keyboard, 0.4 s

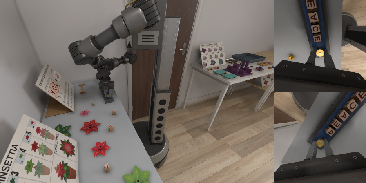R -307 595 1051, 0 100 0, -31 0 -95, 23. L -231 596 875, 0 100 0, 100 0 1, 25. Base. Camera 1441, 1 54 84, 100 -1 0

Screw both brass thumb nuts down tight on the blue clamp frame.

R> a1 z15 L> d1 z11
